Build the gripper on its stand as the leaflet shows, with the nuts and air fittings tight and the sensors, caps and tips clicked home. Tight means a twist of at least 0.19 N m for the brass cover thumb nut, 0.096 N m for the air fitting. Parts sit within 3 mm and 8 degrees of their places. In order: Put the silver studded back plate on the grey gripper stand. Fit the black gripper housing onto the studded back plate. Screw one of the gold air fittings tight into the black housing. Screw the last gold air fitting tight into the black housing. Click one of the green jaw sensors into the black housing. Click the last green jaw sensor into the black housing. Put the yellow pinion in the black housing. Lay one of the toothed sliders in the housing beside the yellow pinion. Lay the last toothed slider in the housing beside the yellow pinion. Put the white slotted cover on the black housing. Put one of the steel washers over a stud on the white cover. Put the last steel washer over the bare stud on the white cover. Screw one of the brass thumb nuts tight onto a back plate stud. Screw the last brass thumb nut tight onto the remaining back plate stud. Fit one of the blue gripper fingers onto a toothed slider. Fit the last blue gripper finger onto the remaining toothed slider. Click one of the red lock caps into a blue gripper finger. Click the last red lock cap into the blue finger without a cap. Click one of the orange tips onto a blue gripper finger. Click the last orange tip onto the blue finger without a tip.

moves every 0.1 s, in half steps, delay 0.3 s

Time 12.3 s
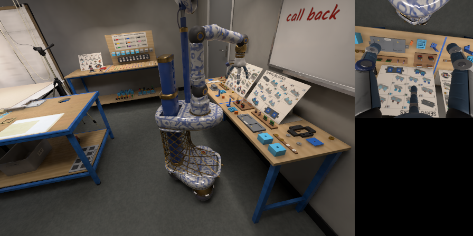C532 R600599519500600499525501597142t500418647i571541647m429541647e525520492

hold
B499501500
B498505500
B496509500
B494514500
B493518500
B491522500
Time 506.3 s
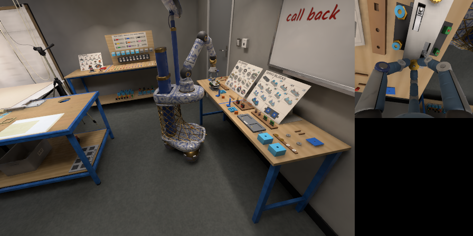C532 R589651679500600500402500520020t500483645i516508646m485510646e552534631

R500498500500606500500i489497495
R500498500501606502500
R502498499501606502500
R502498499501606502500e480498521
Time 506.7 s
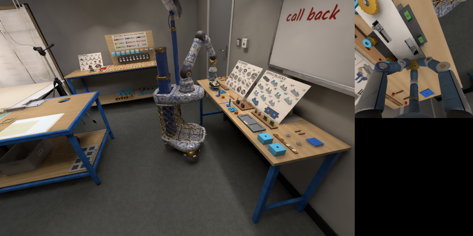C532 R589651679500600500448500585020t500483645i516508646m485509646e548533634

R500498500500608500500
R500498500498608501500
R502498499501606502500
R502498499501606502500
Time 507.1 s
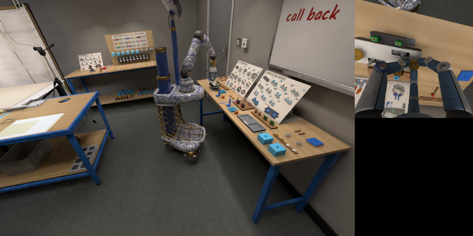C532 R589651679500600500526500597019t500483645i516508646m485509646e544532638

R499498498501606502500
R499498498500606500500
R500498500498606501500
R500498500499606503500
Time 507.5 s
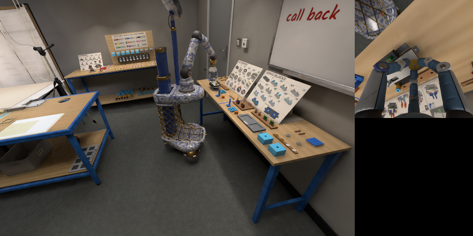C532 R589651679500600500588500547019t500482645i515508646m485509646e541532642

R501498497501606502500e480504521
R501498497500608500500
R500500500500608500500
R500500500501606502500
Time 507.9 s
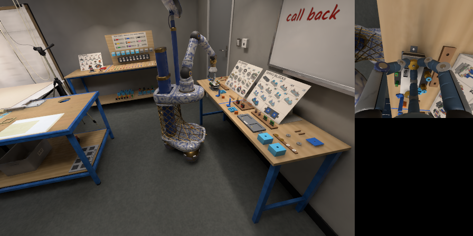C532 R589651679500600500595500468019t500482645i515508645m485509646e538533646

R499498498499606503500
R499498498498606501500
R500500500498606501500
R500500500499606503500
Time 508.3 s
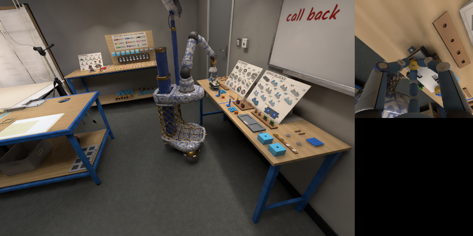C532 R590651679500600501541501409019t500482645i515508645m484508646e534534651

R500498500499606503500e476512529
R500498500500592500500
R500500500500570500500
R500498500498544501500
